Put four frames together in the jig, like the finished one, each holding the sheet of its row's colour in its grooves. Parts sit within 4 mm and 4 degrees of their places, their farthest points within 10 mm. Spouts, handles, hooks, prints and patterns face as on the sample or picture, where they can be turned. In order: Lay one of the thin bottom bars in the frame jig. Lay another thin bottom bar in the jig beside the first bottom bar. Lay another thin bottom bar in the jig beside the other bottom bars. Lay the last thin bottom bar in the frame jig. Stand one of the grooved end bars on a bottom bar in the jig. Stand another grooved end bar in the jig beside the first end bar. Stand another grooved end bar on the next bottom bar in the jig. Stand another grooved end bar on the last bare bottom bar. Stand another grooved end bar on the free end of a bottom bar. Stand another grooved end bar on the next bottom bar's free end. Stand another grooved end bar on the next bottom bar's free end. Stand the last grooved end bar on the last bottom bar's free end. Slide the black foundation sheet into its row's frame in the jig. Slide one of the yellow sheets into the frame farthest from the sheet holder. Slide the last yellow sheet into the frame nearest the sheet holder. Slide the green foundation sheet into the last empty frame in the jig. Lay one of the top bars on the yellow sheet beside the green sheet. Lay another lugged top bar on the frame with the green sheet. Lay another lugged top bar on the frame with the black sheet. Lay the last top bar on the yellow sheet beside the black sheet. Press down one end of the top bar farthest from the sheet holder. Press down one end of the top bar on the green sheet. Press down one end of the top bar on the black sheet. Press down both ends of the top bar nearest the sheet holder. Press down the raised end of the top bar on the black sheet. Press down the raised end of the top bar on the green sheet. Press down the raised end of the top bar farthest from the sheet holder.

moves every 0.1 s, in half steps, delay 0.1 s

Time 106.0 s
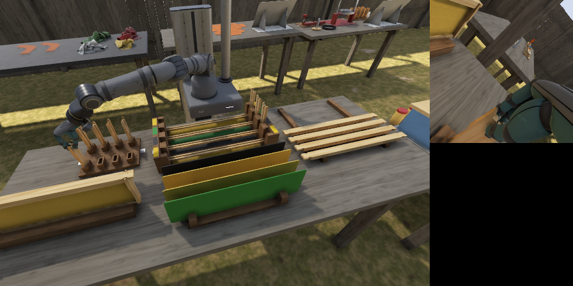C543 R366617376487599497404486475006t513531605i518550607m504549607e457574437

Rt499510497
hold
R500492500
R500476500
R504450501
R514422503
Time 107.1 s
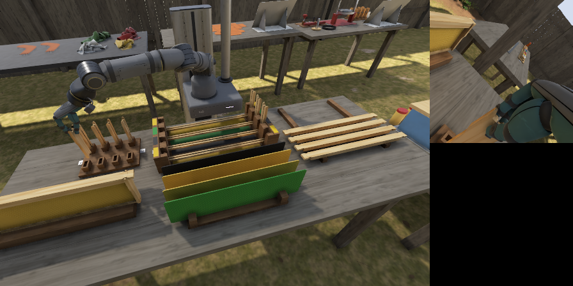C543 R377599377486599496404486475005t513531605i519549607m503548607e466565438

R650476527
R652484527
R652492525
R652494525e625490554
R652498525e619500557
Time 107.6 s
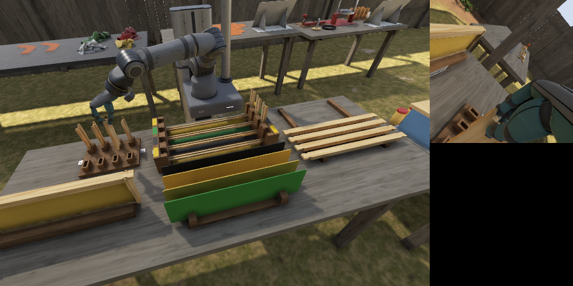C543 R407595382486599496404486475005t513531605i519549607m503548607e493555445

R652498525
R652498525
R652500525
R653500523
R653500523
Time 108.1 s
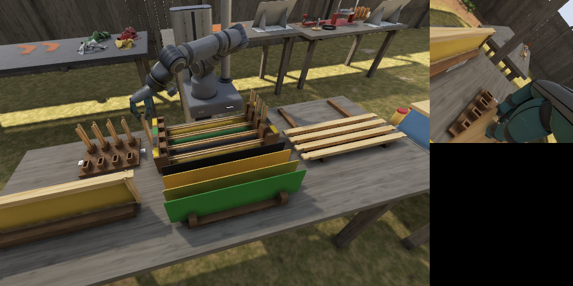C543 R437595387487599496404486475005t513531605i519549607m503548607e516556457

R653498523
R652498525
R653498523
R654500524e553540565
R653500523
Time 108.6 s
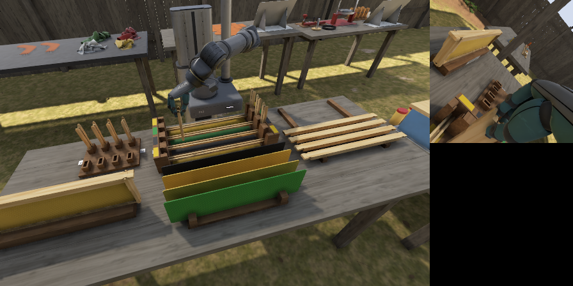C543 R467594392487599496404486475005t513531605i519549607m503548607e530560472

R653500523
R653500523
R652498525
R652500525
R652500525
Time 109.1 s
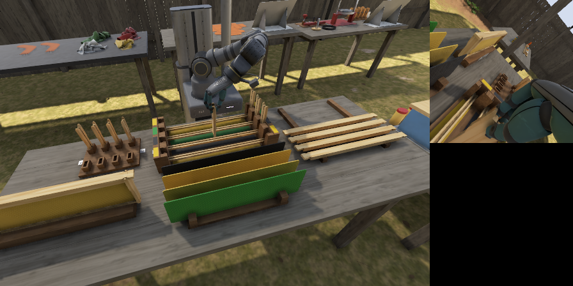C543 R497594397486599496404486475005t513531605i519549607m503548607e537567483

R651500523
R651500523e510524502
R651500523
R649502523
R642502523
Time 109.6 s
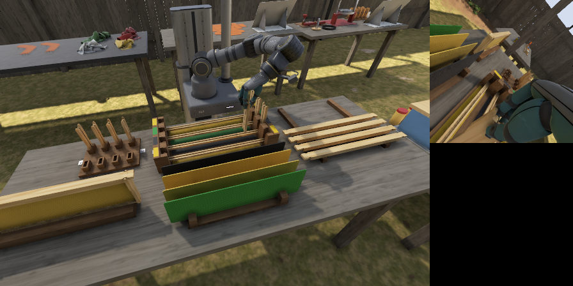C543 R527594401486599496404486475005t513531605i519549607m503548607e540572486

R627502520
R601502516
R567502511
R536502506
R514500501
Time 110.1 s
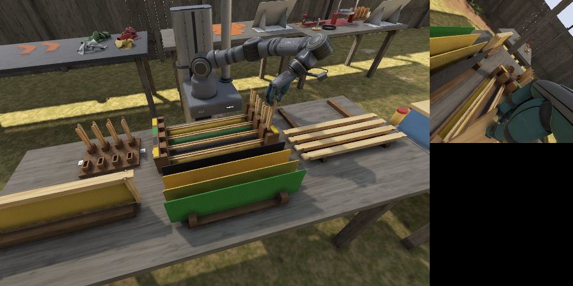C543 R549595405486599497404486475005t513531605i519549607m503548607e539573480

hold
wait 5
R497498497
hold
hold
hold
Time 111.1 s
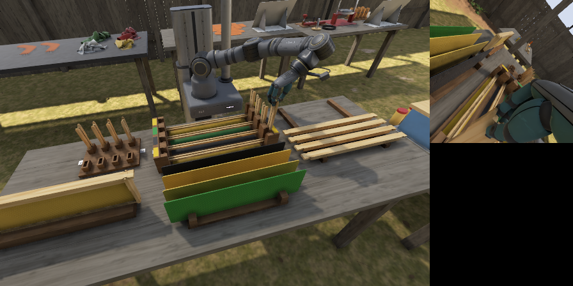C543 R550595405487599497404486475005t513531605i519549607m503548607e539573478

R498502500500496500500
R498504500500490500500
R498506502498488498500
R498508502498486498500
R498516502
R498524500
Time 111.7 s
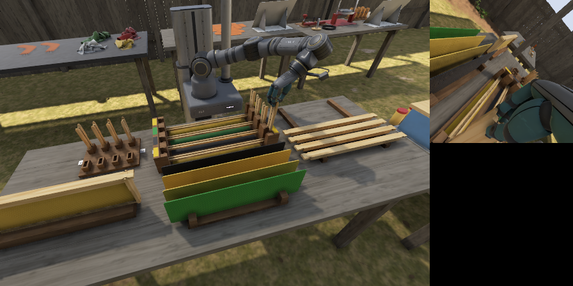C543 R550596405488599496405487470005t513531605i519549607m503548607e540573482

R500536500
R498544498e508524512
R498552500e509528514
R498556500e509530516
R498556500
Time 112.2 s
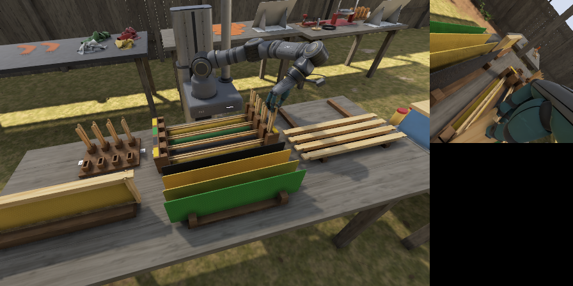C543 R550603405488599495406487468005t513531605i519549607m503548607e541576485

R498550500
R498534498
hold
R498506500
hold
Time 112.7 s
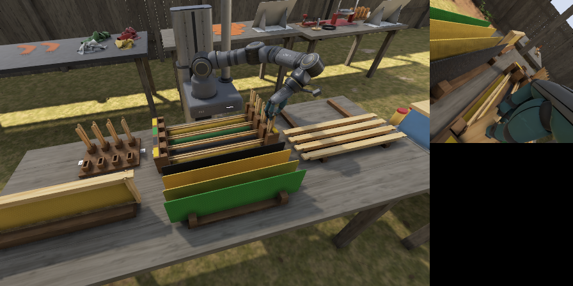C543 R550611405488599495406487468005t512531605i519549607m503548607e542580486

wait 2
Rt499501500i500498500m500497499
Rt501500500i500499500m500499500
Rt500499500i500501500m500501500
R498498498t500499500i500502500m500502500
R498480498t500499500i500503500m500503500
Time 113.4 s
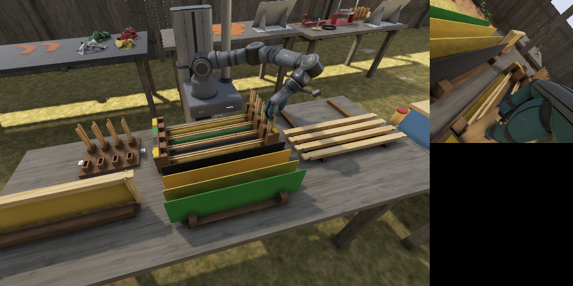C543 R550612405488599495406487468007t513529606i519550607m503548607e542580487

R496456499t500498500i500503500m500503500
R482430498t500494499i499506499m500507499
R459416499t500494499
R421430497i499503499m500504499
R386454497500502500500t500498499i500501499e496476536
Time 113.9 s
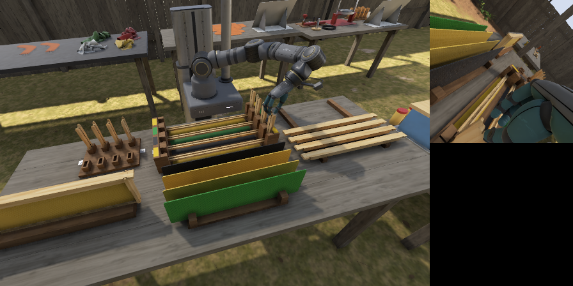C543 R548603405488599495406487468018t512525605i518555606m503555606e541576486

R361478498e499484543
R353492498e500492539
R349500499500502502500e497488530
R347504499
R347508499500504502500
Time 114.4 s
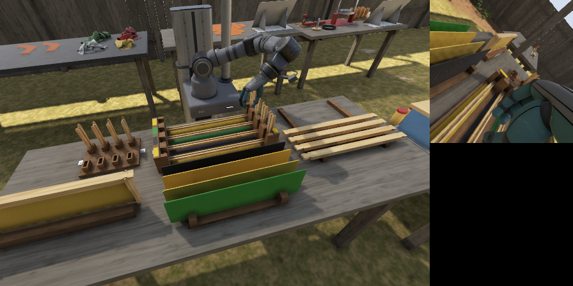C543 R524597405488599495406487469021t512523604i518556605m503556606e540572493

R346510501
R346510501
R346512501500502502500
R346512501
R348512503500504502500
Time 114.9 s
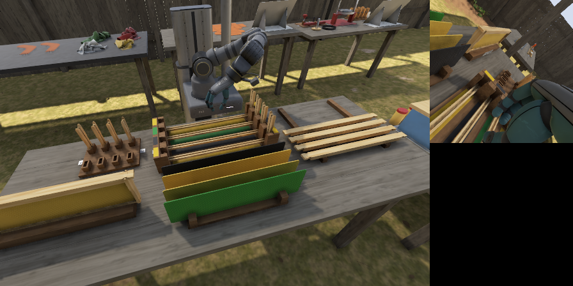C543 R494599405488599495405487470021t512523604i518556605m503556606e539567493

R347512505
R347512505e477470448
R347512505500502502500e468466440
R347512505500502502500
R347512507500504502500
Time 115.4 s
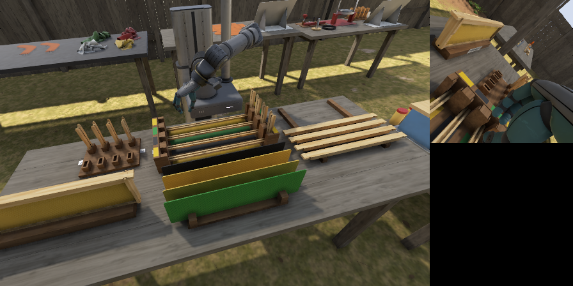C543 R464602406487599496405487472021t512523604i518556605m503556606e534561485

R349512508
R349512508
R349512508500502500500
R348510510500502502500i500499500
R348510510
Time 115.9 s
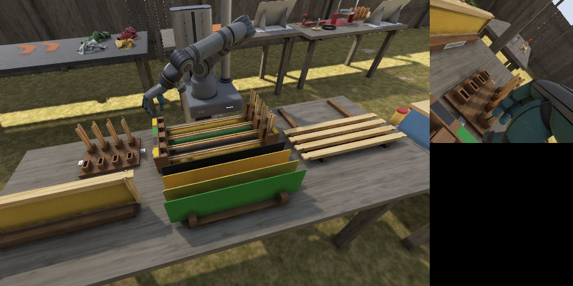C543 R434604408487599496404487474021t512523604i518556605m503556606e522551471

R353510508500502502500
R363512509
R388512508498502502500
R419512505
R452510502
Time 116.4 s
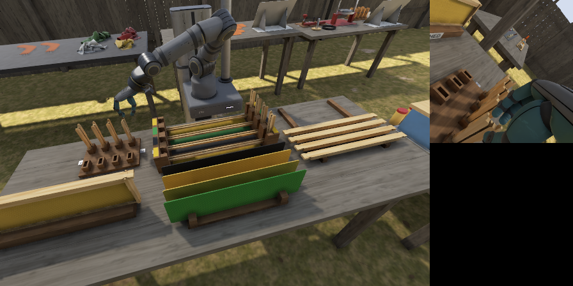C543 R406607410487599497404486475020t512523604i518555605m503556606e502544460

hold
R492502498500500500500
hold
hold
hold
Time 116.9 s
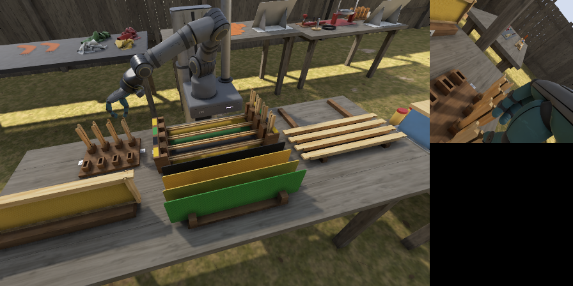C543 R400608410486599497404486476020t512523604i518555605m503556606e497543458

R500510500
R498522500
R498534500
R498540498
R500540498
R500536500
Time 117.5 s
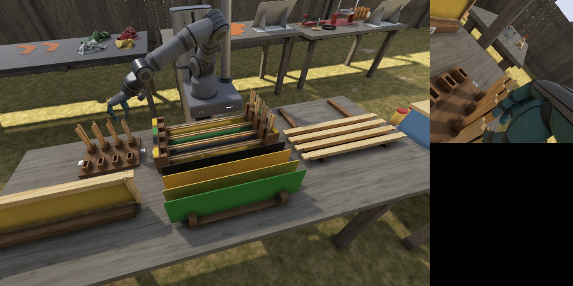C543 R400612410486599496404486476020t512523604i518555605m503556606e496544457

R500524500
hold
hold
hold
hold
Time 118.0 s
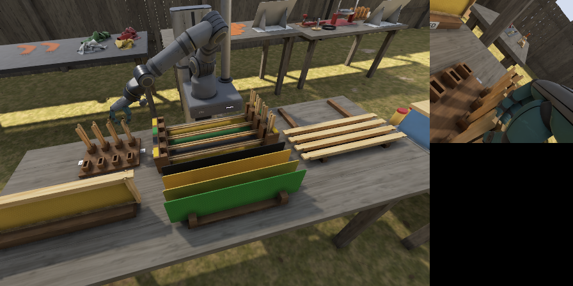C543 R400617410486599497404486476020t512523604i518555605m503556606e495545455

Rt500504501i500497500m500496501
hold
Rt500504500i500497500
Rt501507500i500497500m500495500
Rt501507499i500497500m500495499
Ri500497500m500495499
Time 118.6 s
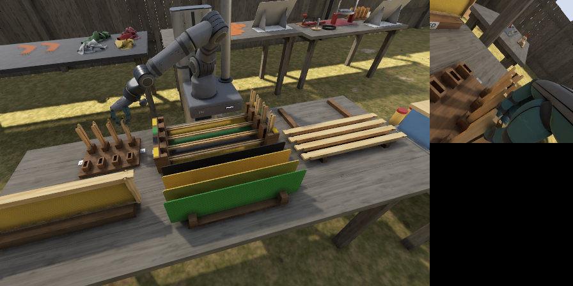C543 R400617410486599496404486476010t513529605i518551606m503551607e495545455

Rt500504500i500497500m500495499
Rt500507499i500497500m501494498
Rt500510498i500497500
Ri500497500
Rt499509498
Rt498506498i499496499
Rt497504499i499495499
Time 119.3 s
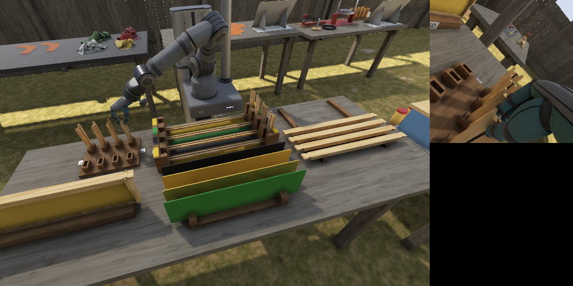C543 R400617410486599496404486476005t513531606i518550607m504549607e495545455

hold
hold
R500486500
R500468500
R504440501
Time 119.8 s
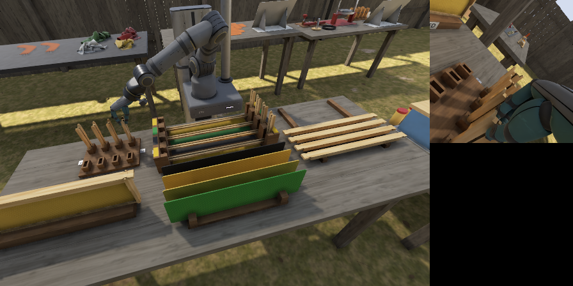C543 R400616410486599497404486476006t511529606i518548606m504548606e495545455

R511420505
R537410516
R565410529
R595426543
R614446552
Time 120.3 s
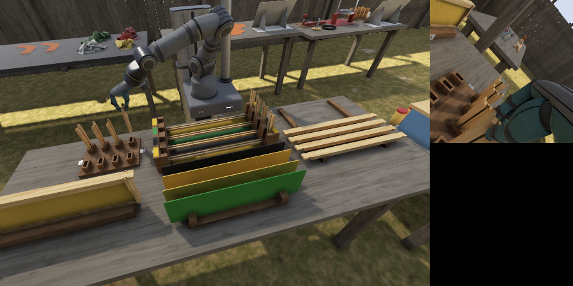C543 R406601413486599496404486475006t511529606i518548606m504547606e501542462

R619462555
R615474552
R595486543
R570496534
R543502520
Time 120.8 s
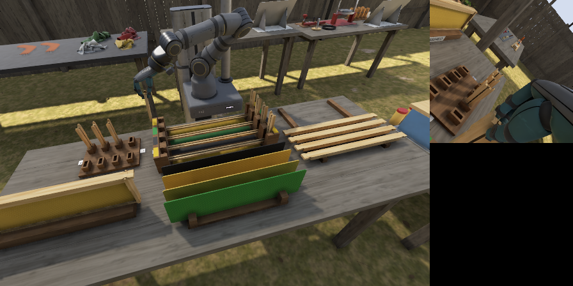C543 R428594423486599496404485475006t511529606i518547606m504547606e521547478

hold
hold
hold
hold
R498502500501502496500
R496506499500502492500
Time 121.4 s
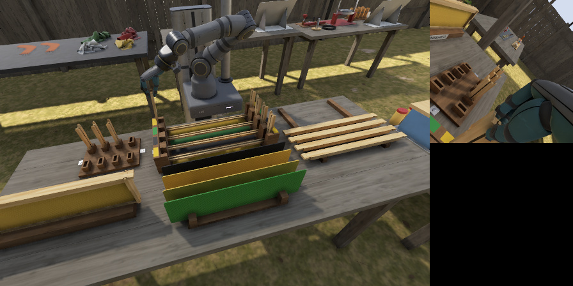C543 R432594425486599496404486476006t511529606i518547606m504547606e525550482

R494508499499502487500
R495510497497502487500
R497516497498502489500
R498524498
R498536500
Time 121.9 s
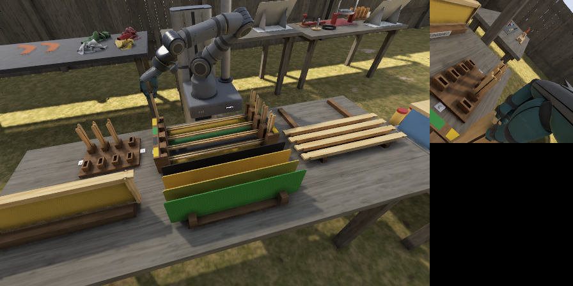C543 R431596424493600495403493477006t511529606i518547606m504547606e523547482

R500544500
R498552500
R500558500
R498556500
R500550498
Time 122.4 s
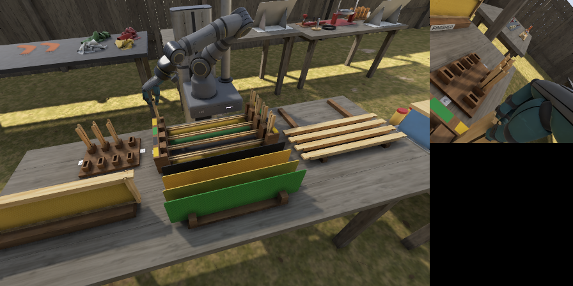C543 R431606425494600496403493477006t511529606i518547606m504547606e522547480

R500534498
hold
hold
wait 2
Rt500501499i500499499m500498499
R498502500t501500500i500499500m500499500
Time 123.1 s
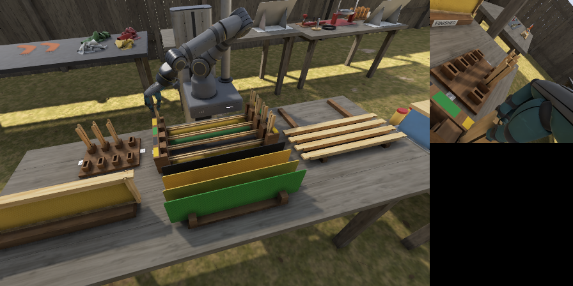C543 R431611424494600495403493477006t510529606i518547606m504547606e521547479

Rt500499500i500501500m500501500
R498498500t500499500i500502500m500502500
R498482500t500498500i500503500m500503500
R498462498t500498500i500504500m500504500
R489434494t501494499i500507500m500508500
R474420488500500502500i500507499m500507499
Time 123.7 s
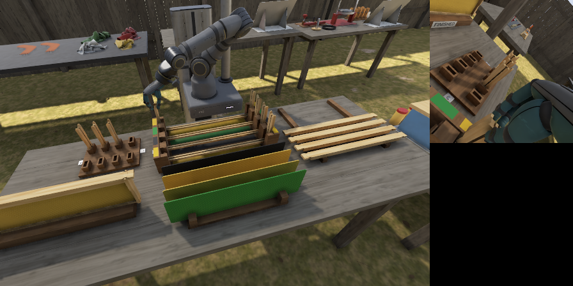C543 R431608425494600496403493477013t510526606i518551606m504551606e521547479

R442436477t502497499i500504499m500504499
R408464463501500504500
R385496454501498506500t501501499
R374516450501498506500
R372526449500498508500
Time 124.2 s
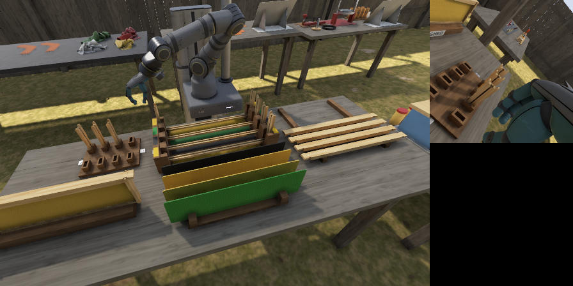C543 R417599419492600496403491477021t512523605i518556605m504556605e513543473

R372530449500498508500
R378532449
R386532452499498506500
R410532462
R434528473
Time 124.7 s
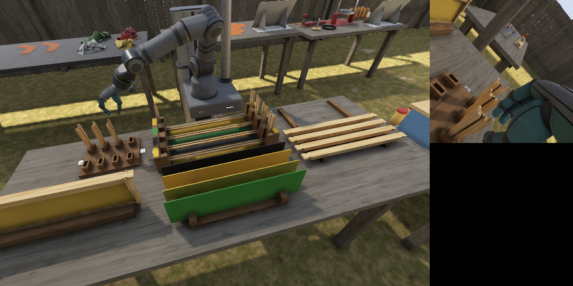C543 R393605409488599497404488476021t512523604i518556605m504556605e491542458

R462520486
R481512492500500502500
hold
hold
hold
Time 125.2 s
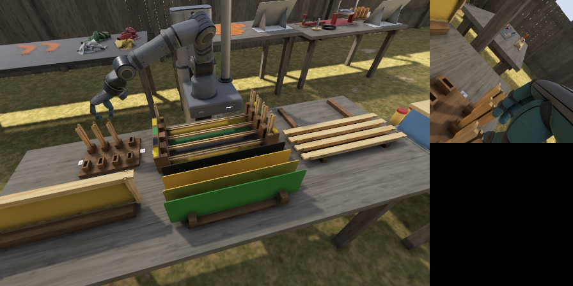C543 R386608407487599497404486476021t512523604i518556605m504556605e484544453

hold
hold
R502500500
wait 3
R500510500
R500522500
R500534500
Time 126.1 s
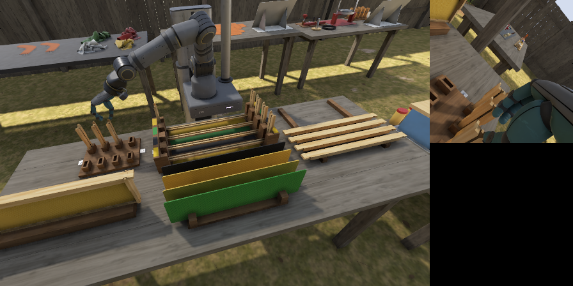C543 R387609407487599497404486476021t512523604i518556605m504556605e484545453

R500540500
R500540500
R500536500
R500524500
hold
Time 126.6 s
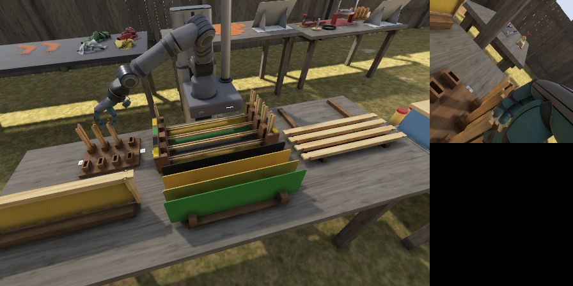C543 R387616407487599497404486476021t512523604i518556605m504556605e483546451

hold
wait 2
Rt500504501i501497500m499496501
hold
Ri500497500
Rt501506500i500497500m500496500
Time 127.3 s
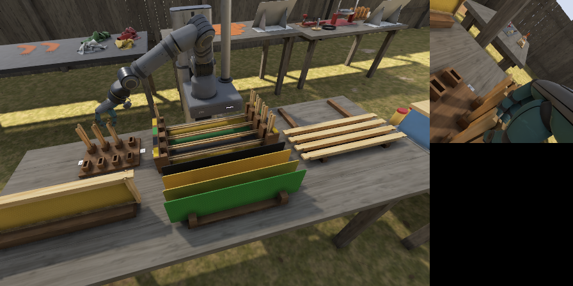C543 R387617407487599497404486476016t512525605i518554605m503554606e483547450

Rt501507499i500497500m500496500
Ri500497500m500496499
Ri500497500m500495499
Rt500506499i499497500m501495499
Rt500509498i499497500
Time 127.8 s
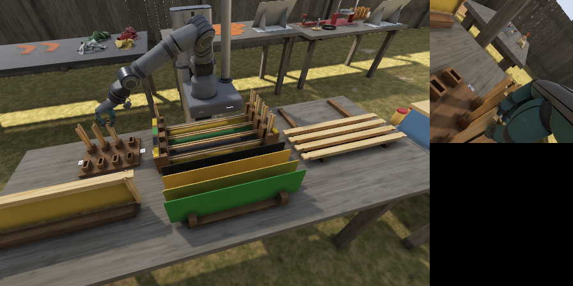C543 R387617407487599497404486476007t513530605i518550606m503549606e483547451

Rt500510498i499497500
Rt500511497
Rt499510497
Rt498508497i501496499
hold
R500492500
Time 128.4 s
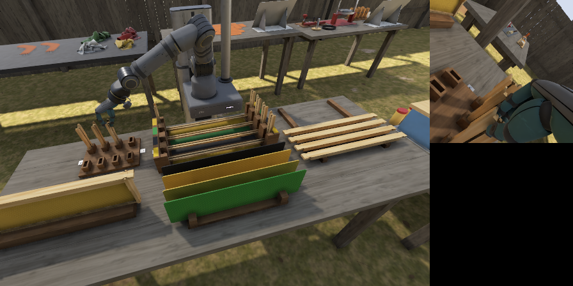C543 R387617407487599497404486476005t513532605i518550607m504549607e483546451

R500478500
R504452499
R510426500
R534414501e543482528
R569414503
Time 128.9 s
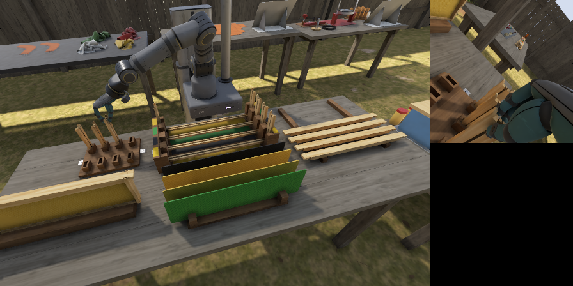C543 R388609407487599497404486476005t512532605i519550606m504549607e484545452

R602426504
R625444507
R638458508
R643470509
R644478507
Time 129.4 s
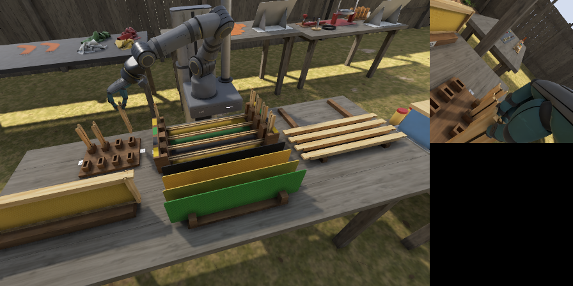C543 R408597408486599496404486476005t512532605i519550606m504549607e501543461

R639484508
R623490507
R597498505
R565502504
R534504501
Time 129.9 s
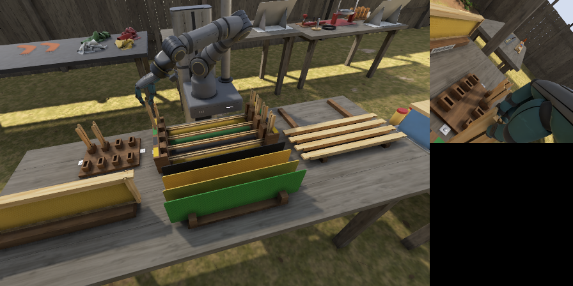C543 R433594409486599496404486476005t512532605i519550606m504549607e520548473

hold
hold
hold
hold
R500504498501500504500
R500510498501500506500
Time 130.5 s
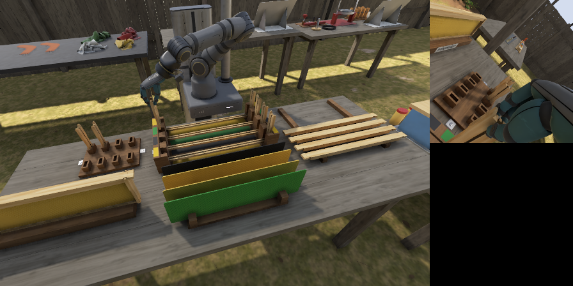C543 R436595410487599497404486476005t512532605i519550606m504549607e523550475

R502518498
R500528500
R500538500
R498544500
R498552500
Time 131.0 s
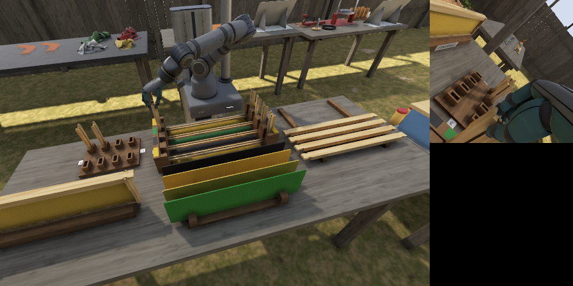C543 R436599410484599497404484476005t512532605i519550606m504549607e524552474

R498558500
R498556498
R500550500
R500534500
hold
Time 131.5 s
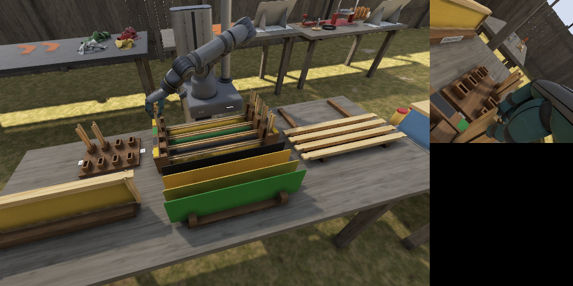C543 R436610409484599497404484476005t512532605i519550606m504549607e525554472

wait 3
R498502498t499501500i500498500m500498499
Rt501500500i500499500m500499500
Rt500499500i500501500m500501500
R498498498t500499500i500502500m500502500
R500480500t500498500i500503500m500503500
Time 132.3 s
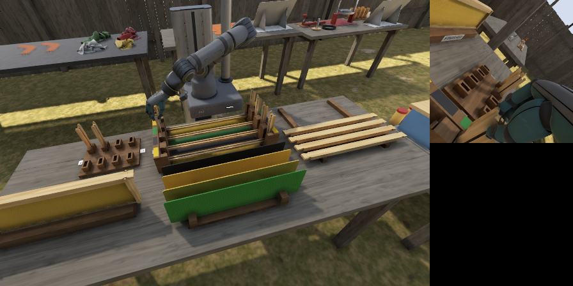C543 R436611410484599497404484476007t512531605i519550607m504550607e525554472

R496458499t500497500i500503500m500503500
R484432499t501492499i499506499m500506499
R466420497t501494500i499504499m500504499
R428434492m500502499
R394462489i499500500m500500499
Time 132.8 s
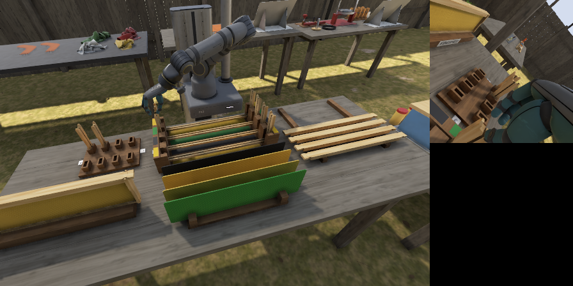C543 R434603409484599497404484476019t512525605i518556606m504556606e523552473

R368492487500500498500t500499500i500499500
R358508485
R354518486
R354522484
R354526486498500500500
